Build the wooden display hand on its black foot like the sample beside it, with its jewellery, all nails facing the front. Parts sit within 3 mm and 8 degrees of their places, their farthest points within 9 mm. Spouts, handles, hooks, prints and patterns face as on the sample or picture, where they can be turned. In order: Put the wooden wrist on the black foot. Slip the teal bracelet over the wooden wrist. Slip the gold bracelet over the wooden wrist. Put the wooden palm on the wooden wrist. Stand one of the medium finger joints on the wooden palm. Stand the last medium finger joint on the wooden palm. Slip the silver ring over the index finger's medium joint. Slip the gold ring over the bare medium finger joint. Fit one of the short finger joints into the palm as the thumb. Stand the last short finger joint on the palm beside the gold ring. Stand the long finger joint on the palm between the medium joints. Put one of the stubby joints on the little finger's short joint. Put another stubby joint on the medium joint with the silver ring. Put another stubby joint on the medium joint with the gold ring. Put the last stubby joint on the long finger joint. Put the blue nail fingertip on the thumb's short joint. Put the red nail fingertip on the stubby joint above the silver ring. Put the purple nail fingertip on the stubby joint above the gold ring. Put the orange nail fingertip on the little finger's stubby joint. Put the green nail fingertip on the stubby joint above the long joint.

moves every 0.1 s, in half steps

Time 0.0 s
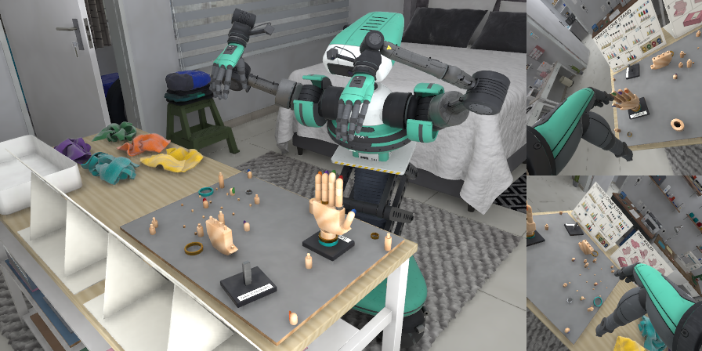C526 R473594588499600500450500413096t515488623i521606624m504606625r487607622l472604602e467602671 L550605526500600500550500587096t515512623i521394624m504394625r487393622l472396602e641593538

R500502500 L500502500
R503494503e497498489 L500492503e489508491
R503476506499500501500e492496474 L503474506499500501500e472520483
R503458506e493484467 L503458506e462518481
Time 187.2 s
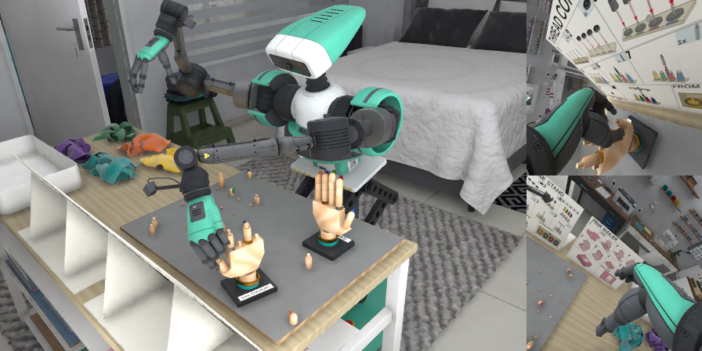C526 R417583575499600501429500430096t515488623i521606624m504606625r487607622l472604602e429600648 L466648449533594512498487599017t515475624i515430625m507457572r490460564l479461559e533600492

L500500500r500500502
L500498500
L494482497500504500500
L490462493501508501500
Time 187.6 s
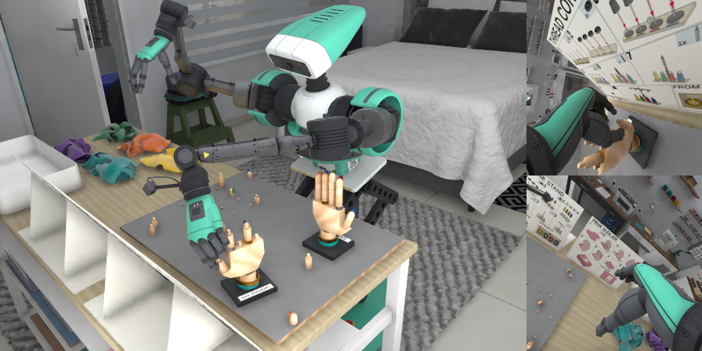C526 R417583575499600501429500430096t515488623i521606624m504606625r487607622l472604602e429600648 L466646449533594512499487599017t515475624i515430625m507457574r490460566l478461560e532600492

L487446490504518507500
L489442491507528510500
L496440493508534511500
L504440496510536513500e541464482
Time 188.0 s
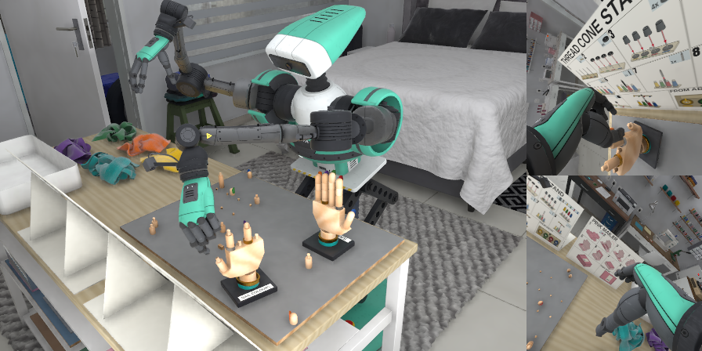C526 R417583576499600501429500430096t515488623i521606624m504606625r487607622l472604602e429600648 L463634447530595511518483597017t515475624i515430625m507457574r490460566l478461560e535595492

L517444506508536511500
L531450514508536511500
L545462520510536510500
L554472523508536511500
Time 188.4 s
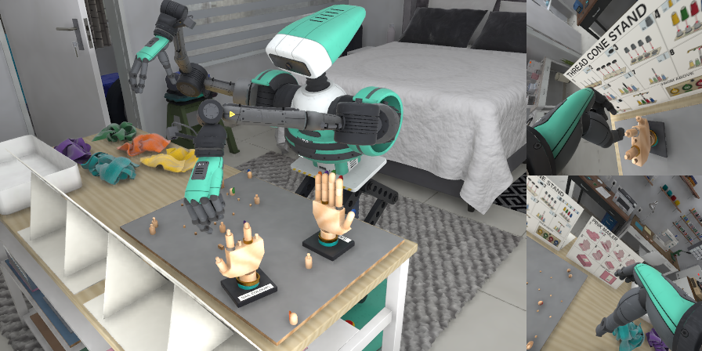C526 R417583576499600501429500430096t515488623i521606624m504606625r487607622l472604602e430600648 L469623449525596509544480588017t515475624i515430625m507457574r490460566l478461560e550590485

L556486526508536511500
L559494529507536510500
L559498529507536510500e593510484
L559502529507536510500
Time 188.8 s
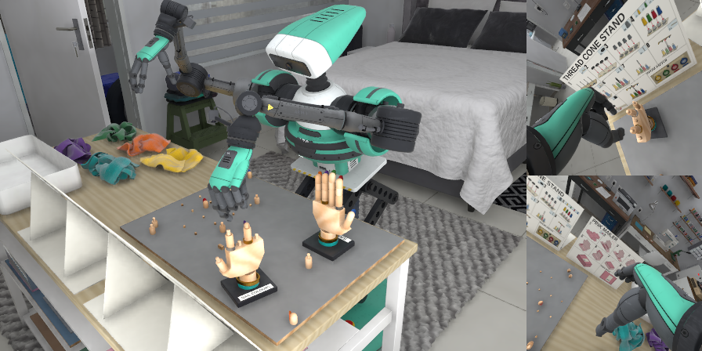C526 R417583575499600501429500430096t515488623i521606624m504606625r487607622l472604602e430600648 L479621454520598508564481574017t515475624i515430625m507457574r490460566l478461560e570592480

L561502530507536510500
L561506530507536510500
L559508529506536509500
L556512529506538509500
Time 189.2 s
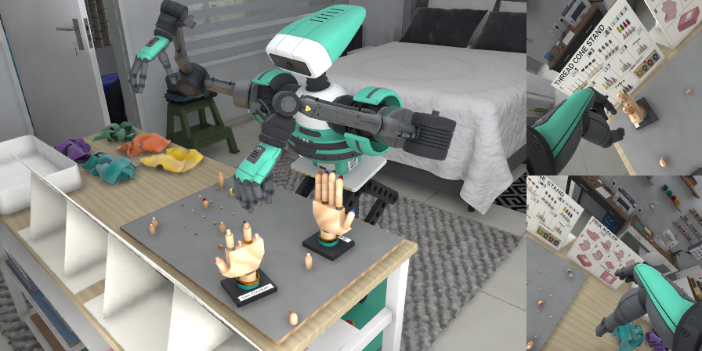C526 R417583575499600501429500430096t515488623i521606624m504606625r487607622l472604602e430599649 L493621461514599507584485551017t515475624i515430625m507457574r490460566l478461560e587598479

L556516529506538509500
L556520529506538509500
L555524527503536509500
L552530527503536509500
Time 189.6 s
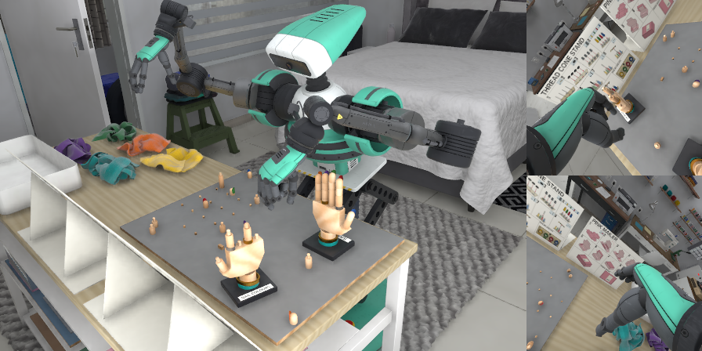C526 R417583575499600501429500430096t515488623i521606624m504606625r487607622l472604602e430599649 L504625467509599505596490526017t515475624i515430625m507457574r490460566l478461560e602604482

L548538526503536509500
L545542523503538509500
L539548520503538509500
L534554517501538510500
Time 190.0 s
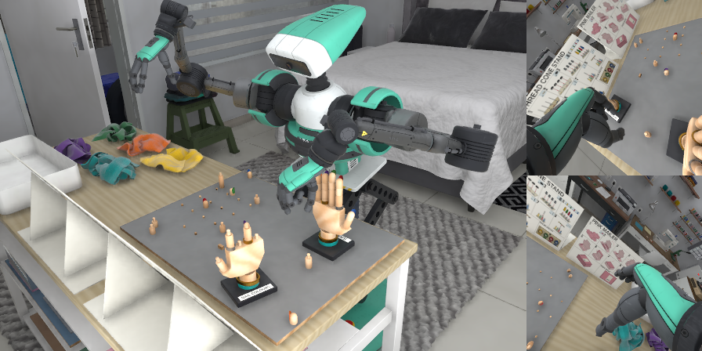C526 R417583576499600501429500430096t515488623i521606624m504606625r487607622l472604602e430599649 L513633472504600505600496499017t515475624i515430625m507457574r490460566l478461560e613609487

L527560516500538508500
L523562514500538508500
L517564511499538507500
L511566509497536508500
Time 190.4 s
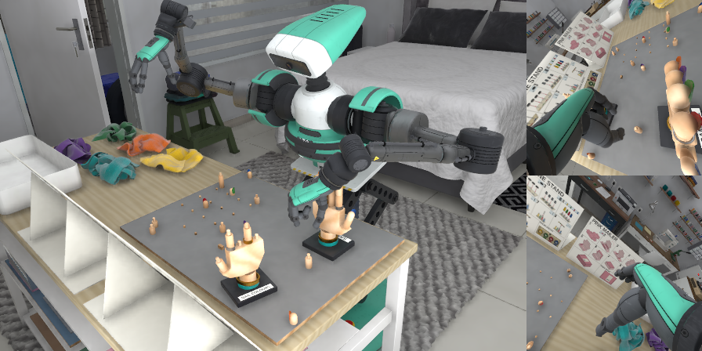C526 R417583576499600501429500430096t515488623i521606624m504606625r487607622l472604602e430599649 L518646475499600504596502472017t515475624i515430625m507457574r490460566l478461560e619612490

L507562507497534508500
L504556504499530507500
L503544503499522504500
L501534501499514501500
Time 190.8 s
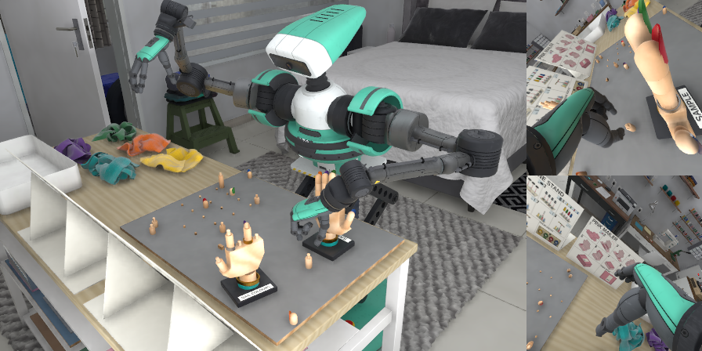C526 R417583575499600501429500430096t515488623i521606624m504606625r487607622l472604602e430599649 L519657476495600503588506452017t515475624i515430625m507457574r490460566l478461560e619614490

L500522500499506501500
L499514501
hold
hold
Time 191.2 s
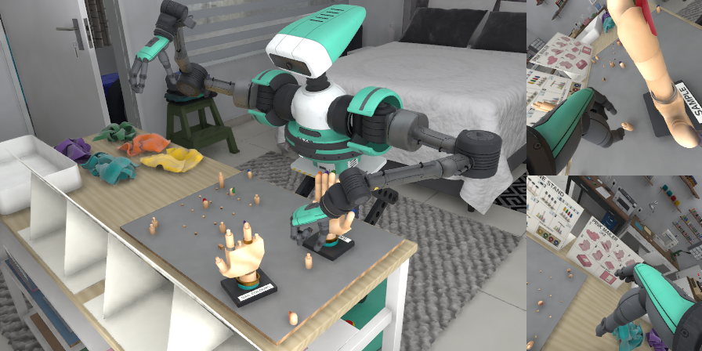C526 R417583575499600501429500430096t515488623i521606624m504606625r487607622l472604602e430599649 L519660476494600503586506450017t515475624i515430625m507457574r490460566l478461560e618614490

hold
L500514500t500495500i500505500
L500526500
L500532500i500505500
L500530500t500496500i501505500
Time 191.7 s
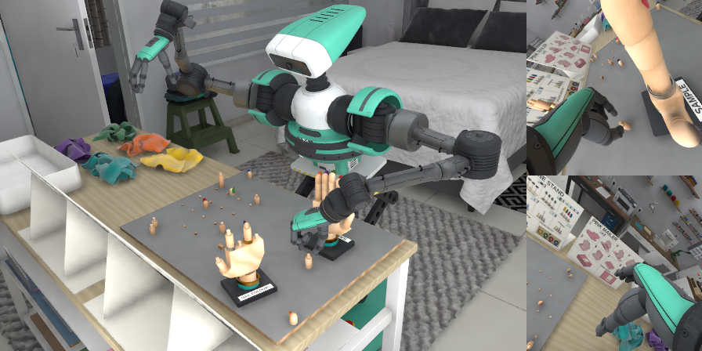C526 R417583575499600501429500430096t515488623i521606624m504606625r487607622l472604602e430599649 L519664476494600503586506450010t515471624i515435625m507457574r490460566l478461560e618614490

L500522500t500496500i501505500
L500516500t500496500i501505500
Lt500496500i500505500
Lt500496500i500505500
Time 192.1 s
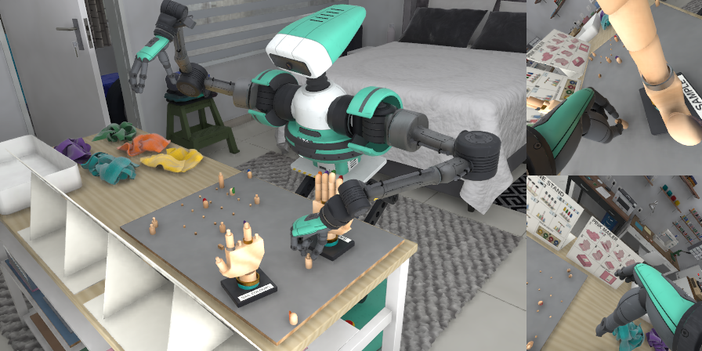C526 R417583575499600501429500430096t515488623i521606624m504606625r487607622l472604602e430599649 L519667476494600503586506450003t515466624i516441626m507457574r490460566l478461560e618615489

Lt499496500i500505500
Lt500496500i501505500
Lt500499500i500502500
Lt501495498i501506498m500500499r500500499l500500499
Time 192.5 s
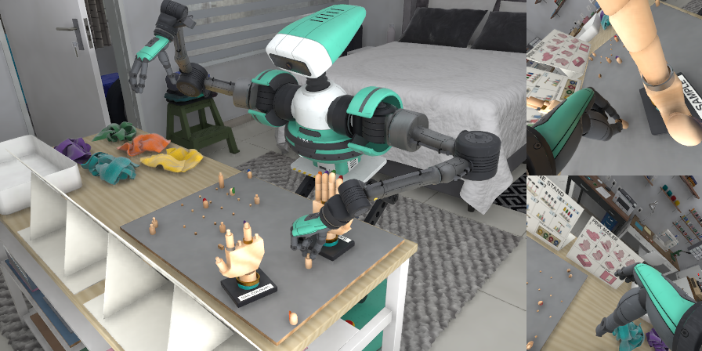C526 R417583576499600501429500430096t515488623i521606624m504606625r487607622l472604602e430599649 L518667476494600503586506450000t515464625i516444626m507457574r490460566l478461560e618615489

Lt501491497i502510496m500500497r500500497l501500497
hold
Lt501489497m500500497r500500497l501499497
Li501509497m500500497r500500497
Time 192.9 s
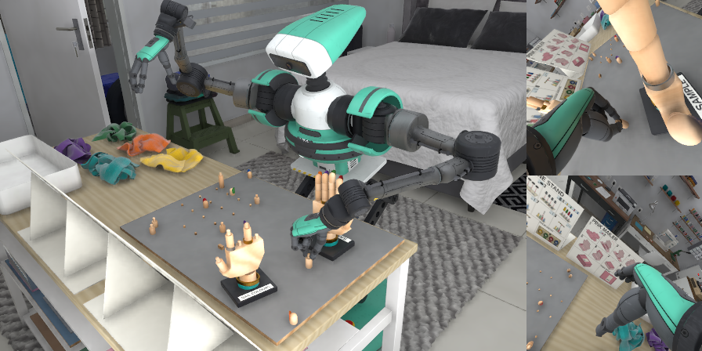C526 R417583575499600501429500430096t515488623i521606624m504606625r487607622l472604602e430599649 L519667476494600503586506450000t515464624i517446625m507457571r490460563l479461557e618615489

L500498500m500500497l500500498
L499476499500504500500t501490497m500500497r500500497l500500498
L493448496501508499500
L475428488501514499500m500500497r500499497l500499498e463484474
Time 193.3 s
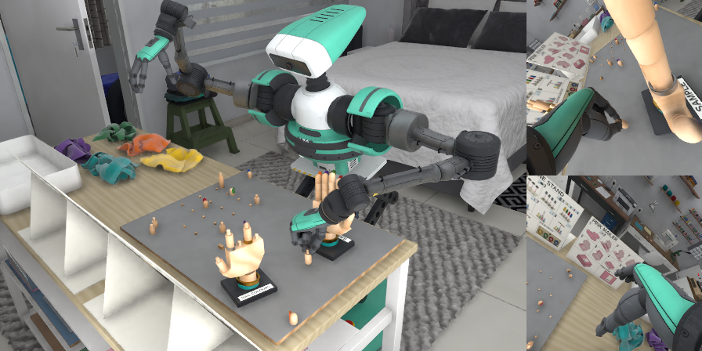C526 R417583575499600501429500430096t515488623i521606624m504606625r487607622l472604602e430599649 L518663476494600503585506448000t515463624i516445626m507456568r490460560l479460554e617614489

L453420478501518499500
L437420470500522497500m500500497l500499498
L428428467501522499500r499499498
L424432465501522499500
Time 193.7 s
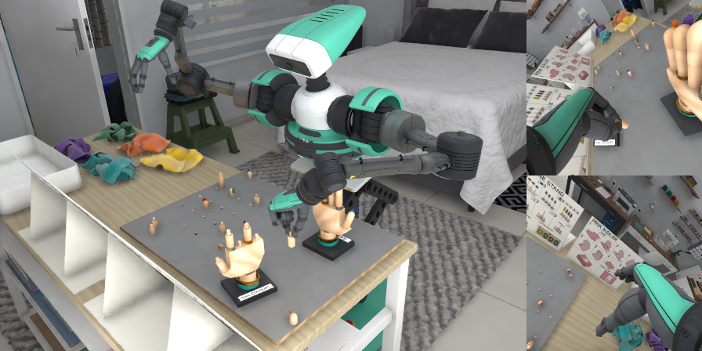C526 R417583575499600501429500430096t515488623i521606624m504606625r487607622l472604602e430600648 L506645470496600505576506436000t515463624i516445626m507456564r490459557l478459552e601610481

L424432465501522499500m500499499r500499499l500499499e384466474
L430436468500520500500e390460485
L438444471500516500500e400468495
L455466480500512500500e421480499
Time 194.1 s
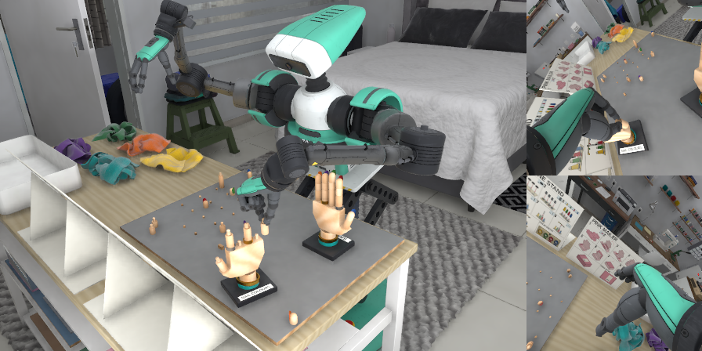C526 R417583575499600501429500430096t515488623i521606624m504606625r487607622l472604602e430599648 L492631463498600507566506425000t515463624i516445626m507455563r490458556l478458551e578604477

L472490488
L487504493500502500500
L497508497
L501508499
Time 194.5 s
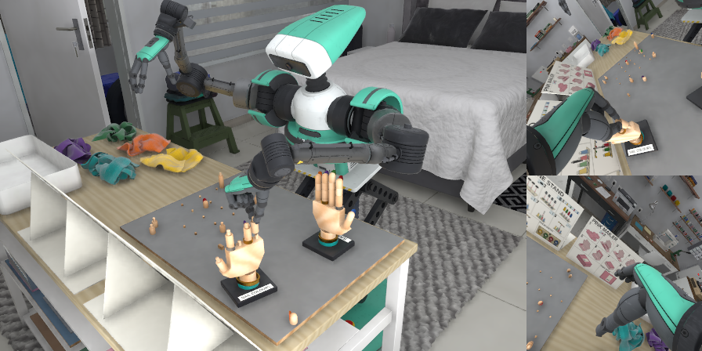C526 R417583575499600501429500430096t515488623i521606624m504606625r487607622l472604602e430600648 L488630462498600507564507423000t515463624i516445626m507455563r490458556l478458551e571603477

L500504500497500500500
hold
hold
L503502500
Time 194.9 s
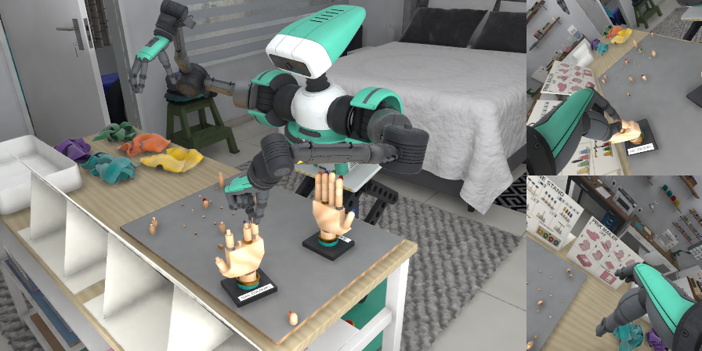C526 R417583576499600501429500430096t515488623i521606624m504606625r487607622l472604602e430600648 L488630462498600506564506423000t515463624i516445626m507455563r490458556l478458551e571603477

L504506501
L504510504499500501500
L503512503
L501510501
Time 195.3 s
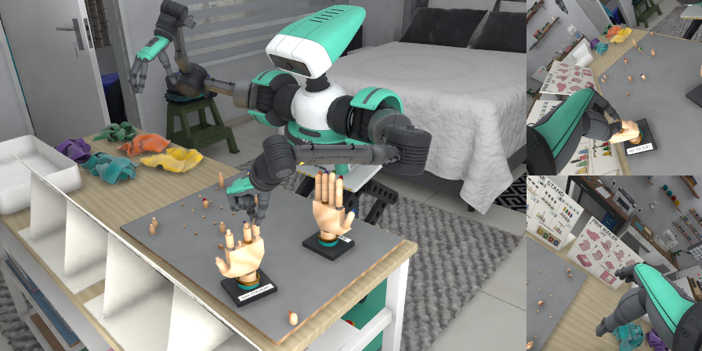C526 R417583575499600501429500430096t515488623i521606624m504606625r487607622l472604602e429600648 L488631462498600505564506423000t515463624i516445626m507455563r490458556l478458551e573604477

L500510500
L500514500
L500514500
L500516500
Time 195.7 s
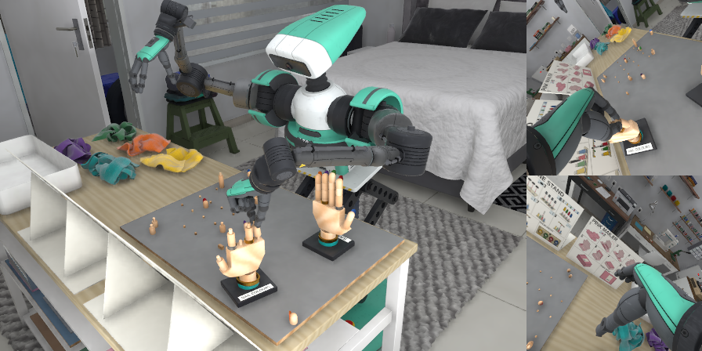C526 R417583576499600501429500430096t515488623i521606624m504606625r487607622l472604602e430600648 L488633462497600505564506423000t515463624i516445626m507455563r490458556l478458551e573604477

L500500500
Lt503491497r499499500
L500500500
hold
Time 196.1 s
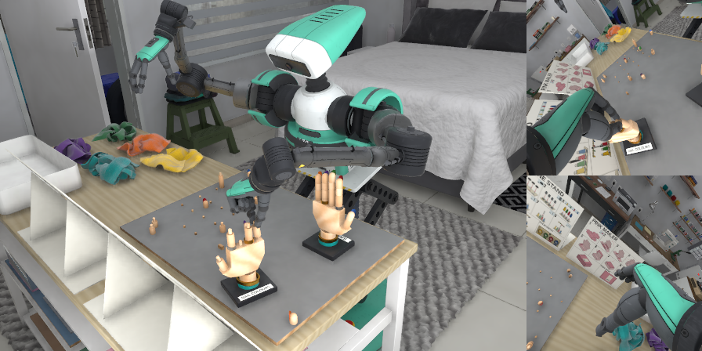C526 R416583575499600501429500430096t515488623i521606624m504606625r487607622l472604602e429600648 L488633462498600505564506423000t516463624i516445626m507455563r490457556l478458551e573604477

hold
hold
L504504504494500506500t502485495i503514494
L508506509489500511500t502482493i503518492
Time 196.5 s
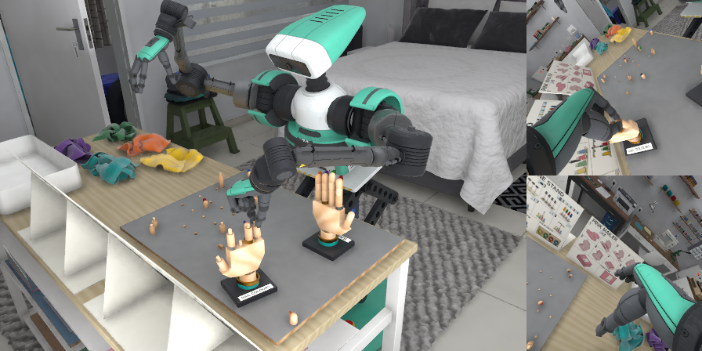C526 R417583575499600501429500430096t515488623i521606624m504606625r487607622l472604602e430600648 L488633462496600504564505423000t516463624i517445626m507455563r490457556l478458551e574604477

L508512509490500510500t502481493i503518492
L504518504
L500524500
L500530497
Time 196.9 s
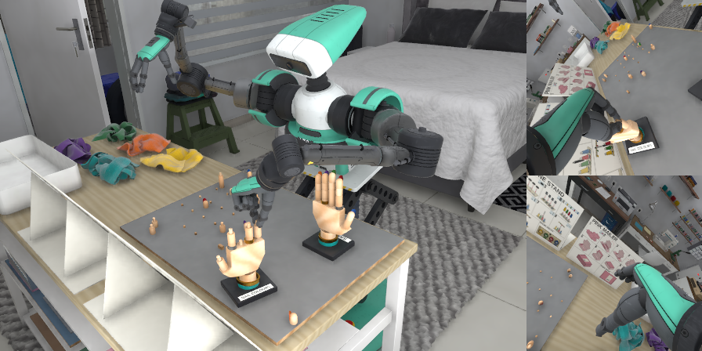C526 R417583576499600501429500430096t515488623i521606624m504606625r487607622l472604602e430600648 L489634463491600499564505423000t515462624i518446625m507455563r490457556l478458551e579606477

L500532497
L500534497
L500530497
L500528497
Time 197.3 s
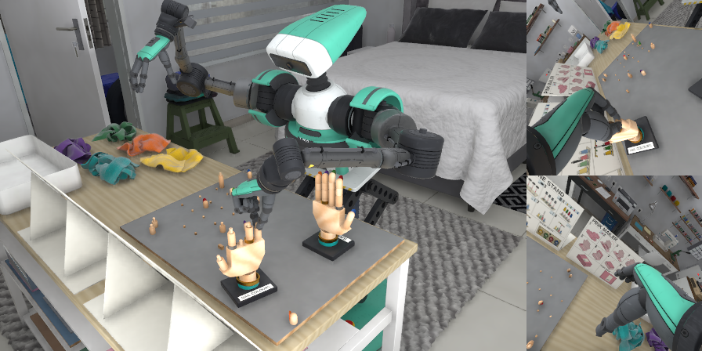C526 R417583576499600501429500430096t515488623i521606624m504606625r487607622l472604602e430600648 L489635463491600499564505423000t515462624i518446625m507455563r490457556l478458551e579606477

L499516496
L499506496
L499504499
hold
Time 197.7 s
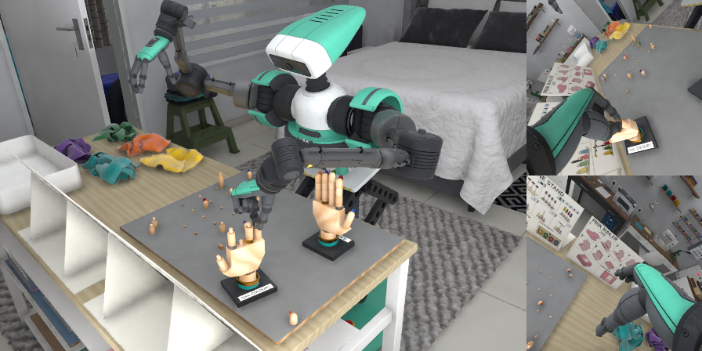C526 R417583575499600501429500430096t515488623i521606624m504606625r487607622l472604602e429600648 L489635463492600500564505423000t515463624i518446625m507455563r490457556l478458551e579606477

L500504500
hold
Lt501486495i501514494
Lt500495499i500505499
L500502500t500501500i500499500
Lt501501500i501499500
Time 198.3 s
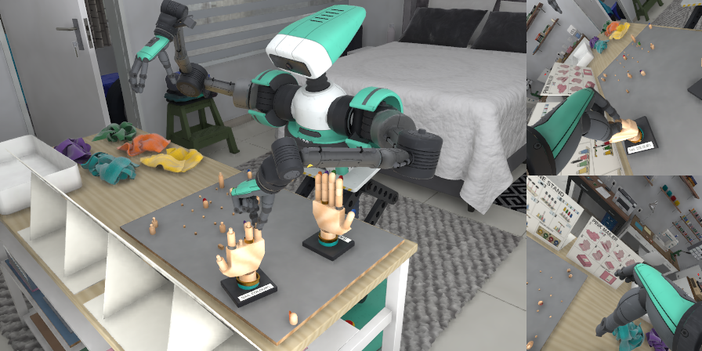C526 R417583576499600501429500430096t515488623i521606624m504606625r487607622l472604602e430600648 L489635463492600500564505423000t514464625i517445626m507455563r490457556l478458551e579606477

L499498499t501502500i501498500
L500476500500502500500t500502500i500498500
L499454510500504500500t500505500i499494500m500500502r500501501l500501501e489476503
L490450541500510500500t500510500i499489500m500501505r500500503l500500503e487472504
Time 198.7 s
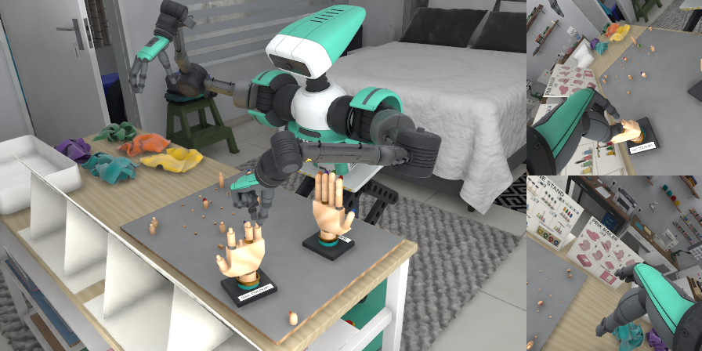C526 R417583575499600501429500430096t515488623i521606624m504606625r487607622l472604602e430600648 L489630463492600500563505422004t515467625i517441626m507455564r490457556l478458551e578604477

L480462573499516499500i498490500m500501506r500501504l500501504e483480503
L472486597500520497500m500500504r501503504l501502505e483486503
L470508606500520497500i499497500m500500506r501502504
L469516609501520499500r500502504
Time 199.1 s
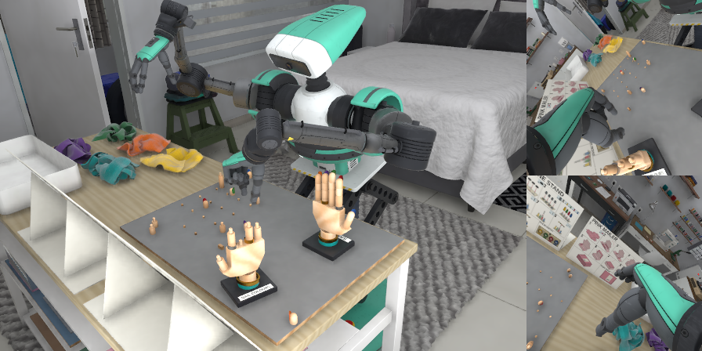C526 R417583576499600501429500430096t515488623i521606624m504606625r487607622l472604602e430600648 L484626482494600500552503415016t515475624i515431626m507456571r490460562l478460557e574601477

L471518607501520499500r500500502l500500502
L469516609501520499500r500500502e465492504
L469516609501518499500r500500502
L469516609501518499500r500500502l501500501
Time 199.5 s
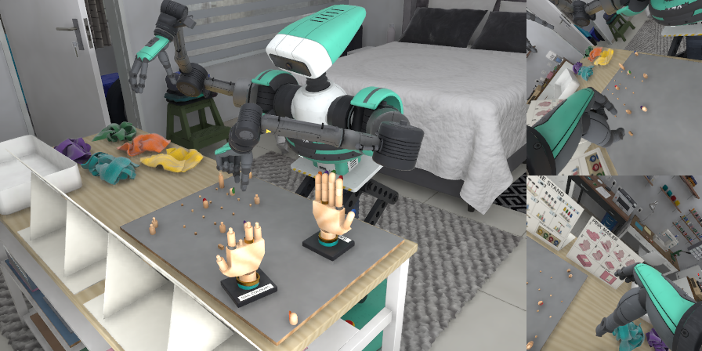C526 R417583575499600501429500430096t515488623i521606624m504606625r487607622l472604602e430599648 L478629504495600501540503408017t515475624i515430626m507456574r490460565l478460558e567601478

L471518607501520499500r500499501l501501501
L471516607503520500500e440492514
L471516607503520500500e439488518
L469516609501520499500e435492522
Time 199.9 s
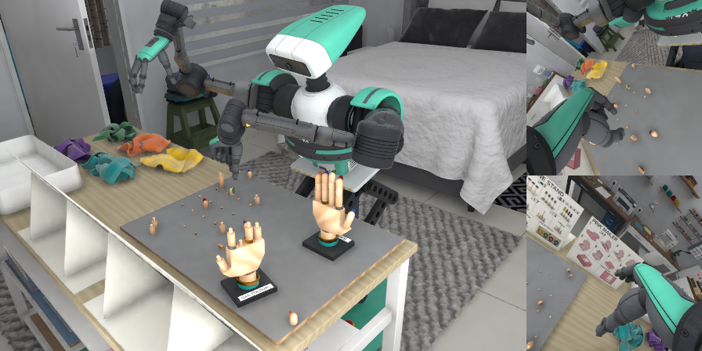C526 R417583575499600501429500430096t515488623i521606624m504606625r487607622l472604602e429600648 L471632527496600502526503404017t515476624i515430626m507456574r490460566l479461559e555600480

L469518609501520499500e429494528
L469518609501518499500
L471516607501518499500
L471516607503518500500
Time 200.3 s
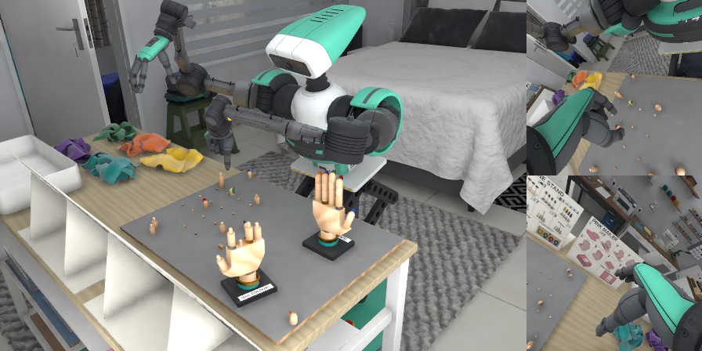C526 R417583575499600501429500430096t515488623i521606624m504606625r487607622l472604602e430600648 L465635549499600503512503401017t515476624i515430626m507456574r490460566l479461559e539600487

L471516607501520501500e429496550
L471516607501520501500e429492559
L471518607501520499500e429496567
L471528604501518499500
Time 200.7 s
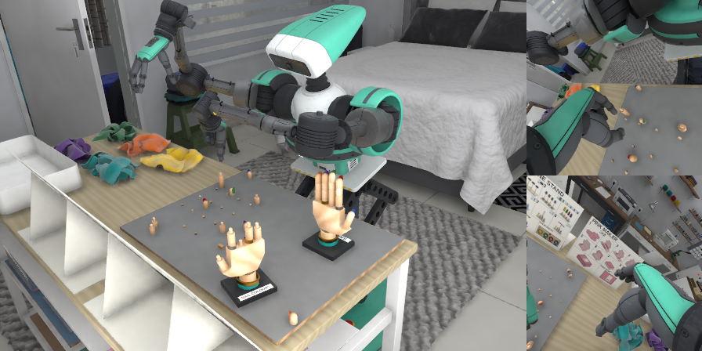C526 R417583576499600501429500430096t515488623i521606624m504606625r487607622l472604602e430599648 L459638572500600504498504400017t515476624i515430626m507456574r490460566l479461559e524600500

L472540597503518500500
L480558576501518501500
L487572552501516501500e469530542
L494566528501512501500
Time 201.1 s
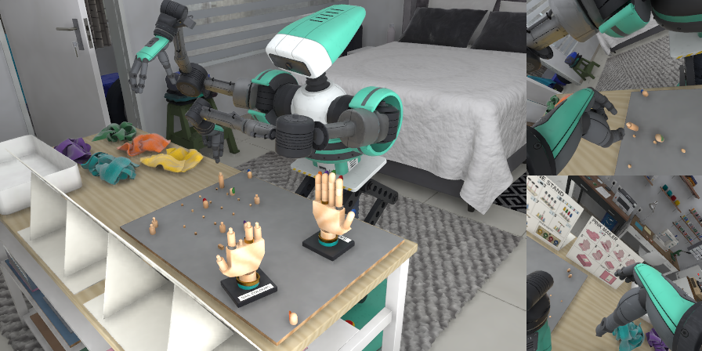C526 R416583576499600501429500430096t515488623i521606624m504606625r487607622l472604602e430599648 L454649588501600505485505401017t515476624i515430626m507456574r490460566l479461559e513606512

L498548513
L500528503501502501500
L501516501
hold
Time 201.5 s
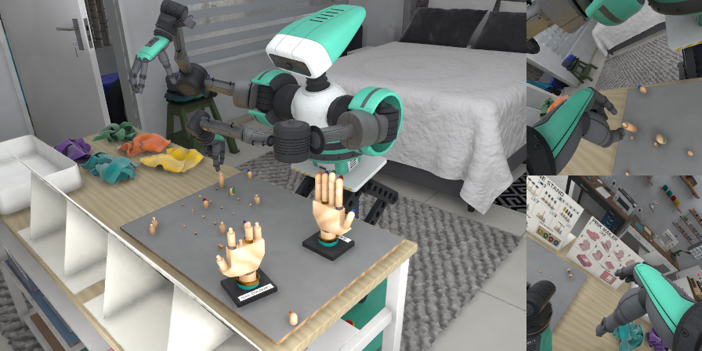C526 R417583575499600501429500430096t515488623i521606624m504606625r487607622l472604602e430599648 L454656590501600506482506402017t515476624i515430626m507456574r490460566l479461559e512610514

hold
hold
L500512497t500495500i500507500
L500524497499500499500
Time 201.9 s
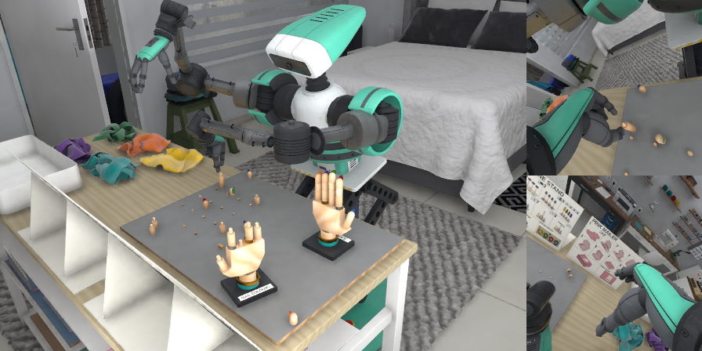C526 R417583576499600501429500430096t515488623i521606624m504606625r487607622l472604602e430599648 L454657590501600506482506402013t515473625i515434626m507456574r490460566l479461559e512610514

L500532497t500495500i500507500
L501530499t500495500i501507500
L501524499t500496500i501507500
L500514500t500495500i501507500
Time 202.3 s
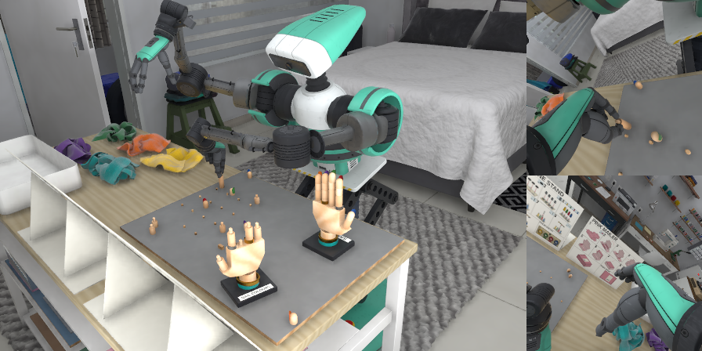C526 R417583576499600501429500430096t515488623i521606624m504606625r487607622l472604602e430600648 L454663589502600505482505402003t515467625i516443626m507456574r490460566l479461559e512613514

L500508500t500495500i501507499
Lt500495500i501506499
Lt500494500i500502500
Lt500496499i500504499
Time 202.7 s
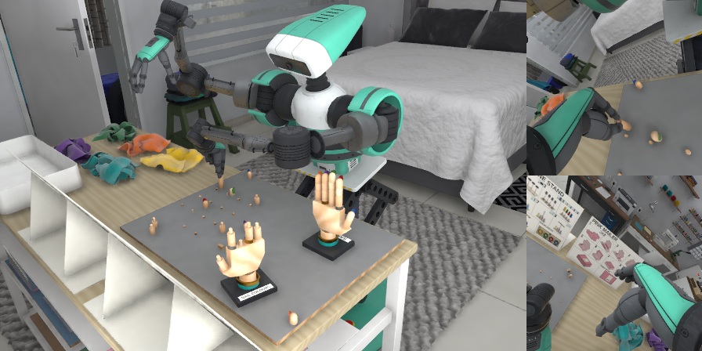C526 R417583576499600501429500430096t515488623i521606624m504606625r487607622l472604602e430599648 L454663589501600505482505402000t515464625i516445627m507456574r490460566l479461559e512614514

Lt501493497i501509496m500500498r500500498l500500499
Lt501490496i502513495m500500497r500500497l500500497
Li502511496m500500497l501500497
Lt501489497m500500497r500500497
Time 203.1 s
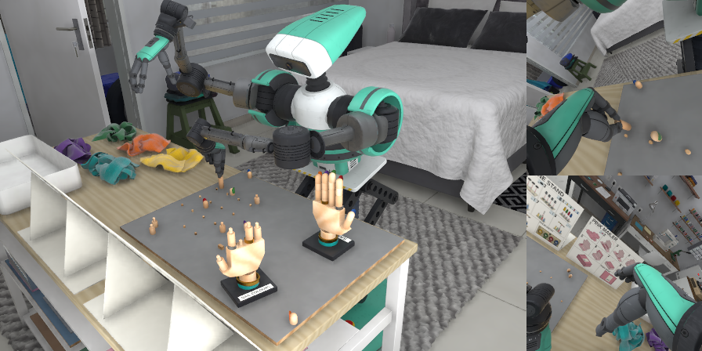C526 R417583576499600501429500430096t515488623i521606624m504606625r487607622l472604602e430600648 L454663589501600505482505402000t515464624i517447626m507456571r491460563l479461557e512614514

Lm500500497r500500497l501499497
Lm500500497
L500498500i502511496m500500497r499500497l500500498
L500474497500498500500m500500497l500500498e501476496
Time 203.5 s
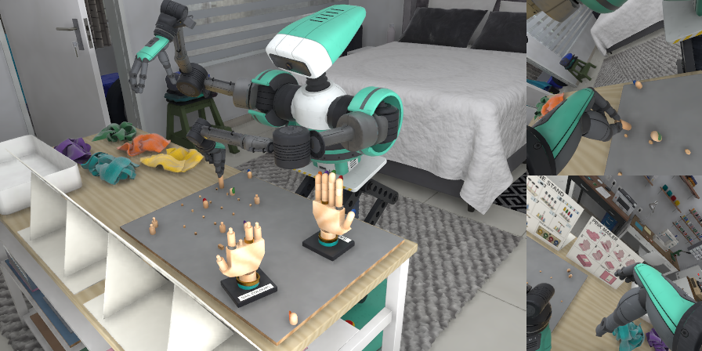C526 R417583576499600501429500430096t515488623i521606624m504606625r487607622l472604602e430600648 L454662589502600505482505402000t515464625i517447626m507456567r490460559l479460554e512614514

L501446493500494500500m500500497r500499497l500500498e507460490
L507424473500490500500e517456475
L510416451500486500500m500499498l500499499e531454461
L516434422500484500500e544462445
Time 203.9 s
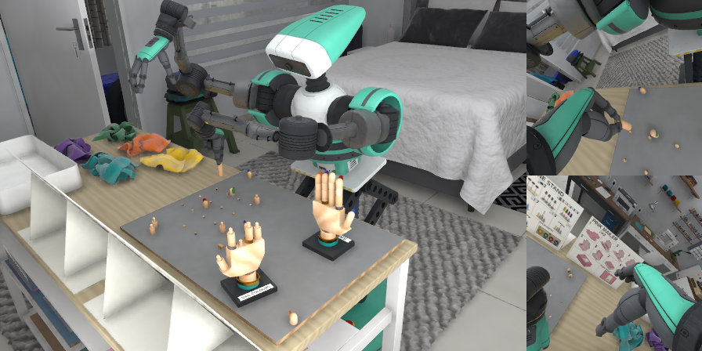C526 R417583576499600501429500430096t515488623i521606624m504606625r487607622l472604602e429600648 L456646582501600505490505401000t515464625i517447626m507456564r491459557l479460552e516606509

L519454405500484500500m500499498r499499499l500499499
L522476394499486499500
L522482391499486499500
L522484391500484500500t502490497r500498499l500499500e564492445
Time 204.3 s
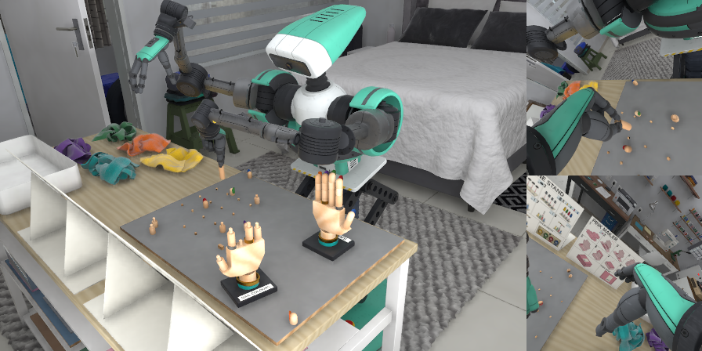C526 R417583575499600501429500430096t515488623i521606624m504606625r487607622l472604602e430600649 L460641560500600505501505400000t515464625i517447626m507455562r490458556l478459551e528603495

L522484391500484500500e563490452
L522484391499486499500e561492459
L522484391499486499500e557494466
L522484391500484500500e560494469
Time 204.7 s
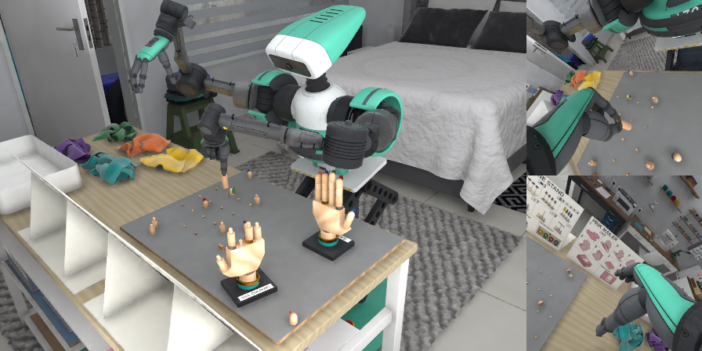C526 R417583575499600501429500430096t515488623i521606624m504606625r487607622l472604602e429600648 L464637537499600505513505401000t515464625i517447626m507455562r490457556l478458551e541602486

L522484391500484500500e554496475
L522486391500484500500e550496479
L521484393499486499500
L522486391499486499500
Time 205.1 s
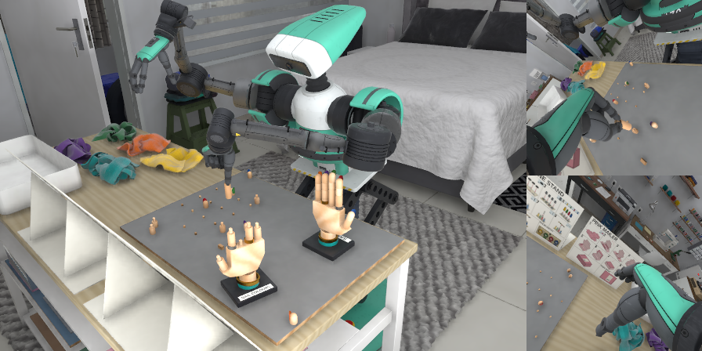C526 R417583575499600501429500430096t515488623i521606624m504606625r487607622l472604602e430600648 L469633515499600505523505403000t515464625i517447626m507455562r490457556l478458551e552602481

L522484391499484499500
L522484391500484500500e530492493
L522484394500484500500e521488496
L522484394500486500500e516490499
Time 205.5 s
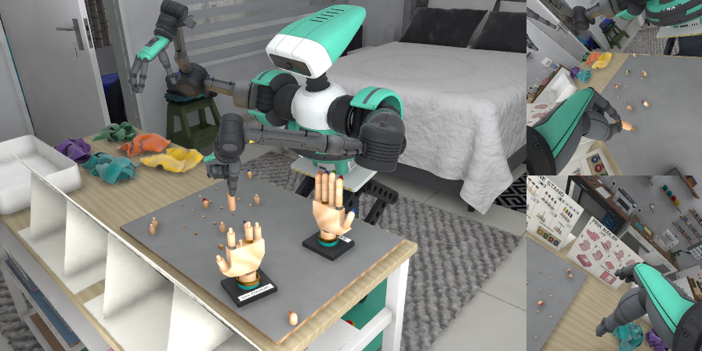C526 R417583575499600501429500430096t515488623i521606624m504606625r487607622l472604602e430599648 L473629495498600505533506406000t515464625i517447626m507455562r490457556l478458551e559602479

L522486391499484499500e506492500
L522484391497484500500e499490501
L521484393497486500500e490488507
L519484400500486500500e476484510
